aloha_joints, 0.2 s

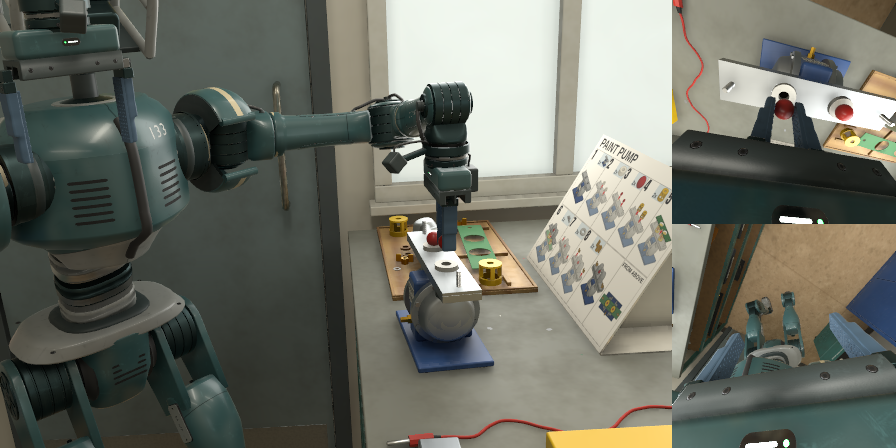R joints 155 37 -112 103 -37 100 -119, 320 -148 425, 0 0 -100, 0 -100 0, 110. L joints 85 62 -71 99 -90 105 -93, 455 339 197, 0 0 -100, -77 64 0, 23. Torso joints 409. Base. Camera 1057 -465 558, -69 65 -31, 70 71 -6
[1.490, 1.090, -1.244, 1.729, -1.564, 1.830, -1.632, 0.21, 2.704, 0.638, -1.951, 1.800, -0.645, 1.740, -2.077, 1.00, 0.409, 0.000, 0.000, 0.000]

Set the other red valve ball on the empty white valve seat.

[1.460, 1.094, -1.254, 1.733, -1.582, 1.796, -1.636, 0.14, 2.704, 0.638, -1.951, 1.800, -0.645, 1.740, -2.077, 1.00, 0.409, 0.000, 0.000, 0.000]
